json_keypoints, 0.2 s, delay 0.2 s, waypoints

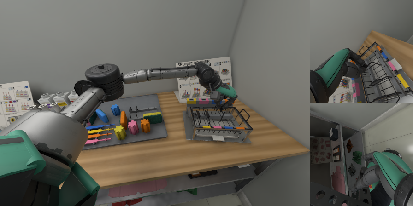R 73 -222 582, 55 83 -9, 57 -45 -69, 96, tips 15 -12 123, 21 106 124, 4 106 125, -13 107 122, -28 104 102. L 623 8 961, 24 2 -97, -42 90 -9, 0, tips 15 -40 123, 24 -53 125, 7 -54 125, -10 -42 56, -22 -42 51. Base. Head 32 28. Camera 148 48 1281, 66 47 -58, 52 -85 -8
{"right": {"points": [7.0, -322.4, 592.8, 39.7, -196.6, 622.5, 105.7, -248.3, 542.3], "thumb": [15.0, -12.1, 123.0], "index": [21.1, 105.7, 124.2], "middle": [4.0, 106.4, 125.3], "ring": [-12.5, 106.7, 121.6], "little": [-28.2, 104.4, 102.2]}, "left": {"points": [593.7, 5.6, 1077.1, 618.4, 17.2, 959.8, 626.8, -0.9, 961.5], "thumb": [15.1, -40.0, 123.4], "index": [23.7, -52.8, 125.4], "middle": [6.6, -53.8, 124.6], "ring": [-9.6, -42.0, 56.2], "little": [-21.9, -41.9, 50.8]}, "base": [0.0, 0.0, 0.000], "head": [0.560, 0.488]}

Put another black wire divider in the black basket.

{"right": {"points": [8.0, -322.6, 593.6, 39.7, -196.6, 623.4, 106.2, -247.8, 543.4], "thumb": [14.9, -12.0, 123.1], "index": [21.1, 105.6, 124.3], "middle": [3.9, 106.3, 125.3], "ring": [-12.6, 106.7, 121.6], "little": [-28.2, 104.3, 102.2]}, "left": {"points": [593.0, 6.9, 1060.1, 618.3, 17.9, 942.9, 626.7, -0.1, 944.7], "thumb": [21.4, -79.3, 98.5], "index": [17.8, -30.0, 113.4], "middle": [4.5, -34.2, 112.0], "ring": [-9.8, -41.3, 56.7], "little": [-21.4, -41.4, 51.3]}, "base": [0.4, -0.2, -0.001], "head": [0.557, 0.488]}
